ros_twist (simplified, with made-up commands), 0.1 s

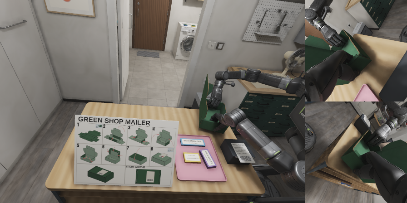R 554 -132 913, 22 4 -98, -17 99 0, 4, tips 15 48 124, 22 68 124, 4 66 125, -12 64 120, -27 66 109. L 540 105 913, 22 -2 -97, 11 99 0, 3, tips 15 -39 123, 21 -59 124, 3 -57 122, -13 -56 121, -27 -59 109. Base. Camera 804 836 1564, 15 -78 -61, -96 -27 10

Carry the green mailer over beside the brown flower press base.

right_twist: {linear: {x: -0.005, y: -0.041, z: -0.060}, angular: {x: 0.00, y: 0.00, z: 0.03}}
right_gripper: {position: 0.000}
right_thumb: {thumb_x: 0.000, thumb_y: 0.000, thumb_z: 0.000}
right_index: {index_x: 0.000, index_y: 0.000, index_z: 0.000}
right_middle: {middle_x: 0.000, middle_y: 0.000, middle_z: 0.000}
right_ring: {ring_x: 0.000, ring_y: 0.000, ring_z: 0.000}
right_little: {little_x: 0.000, little_y: 0.000, little_z: 0.000}
left_twist: {linear: {x: -0.015, y: -0.043, z: -0.065}, angular: {x: 0.00, y: 0.00, z: 0.00}}
left_gripper: {position: 0.000}
left_thumb: {thumb_x: 0.000, thumb_y: 0.000, thumb_z: 0.000}
left_index: {index_x: 0.000, index_y: 0.000, index_z: 0.000}
left_middle: {middle_x: 0.000, middle_y: 0.000, middle_z: 0.000}
left_ring: {ring_x: 0.000, ring_y: 0.000, ring_z: 0.000}
left_little: {little_x: 0.000, little_y: 0.000, little_z: 0.000}
cmd_vel: {linear: {x: 0.000, y: 0.000}, angular: {z: 0.00}}
